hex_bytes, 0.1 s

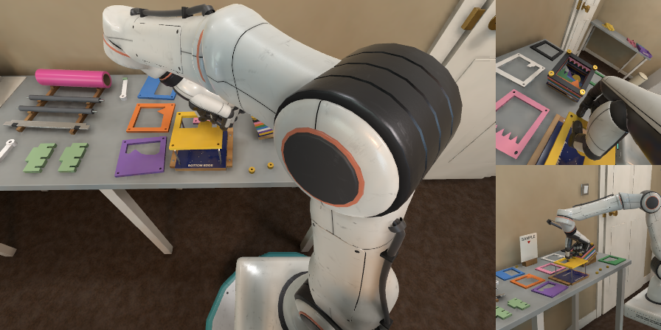R -73 461 480, -3 99 14, 100 2 4, 1, tips 25 50 154, 26 81 156, 9 64 89, -14 60 80, -31 59 73. Base. Head 0 54. Camera 1329, 0 81 58, 100 0 0

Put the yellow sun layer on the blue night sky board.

801802813800800800FFF800800800800800800800800800800800800800800800800800800800800
